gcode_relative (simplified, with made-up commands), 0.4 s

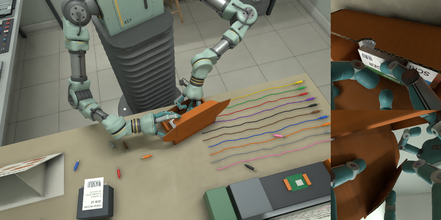R 533 -75 144, 37 92 -13, -66 36 65, 61, tips 0 -42 147, 31 18 146, -27 26 146. L 486 13 57, 30 -47 -83, -44 70 -56, 10, tips 0 -2 146, 16 -10 108, -16 -9 108. Base. Camera 875 -270 944, -45 20 -87, 51 86 -7

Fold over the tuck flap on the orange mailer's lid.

T1 G91 G1 X-0.4 Y0.3 Z-0.3 A0.1 B0.2 C0.1 S54.4
T1 M100 (thumb) 0.0 3.6 -0.2
T1 M100 (index) 3.1 1.4 0.6
T1 M100 (middle) -5.8 2.3 1.6
T2 G91 G1 X0.0 Y0.0 Z0.0 A0.0 B0.0 C0.0 S31.0
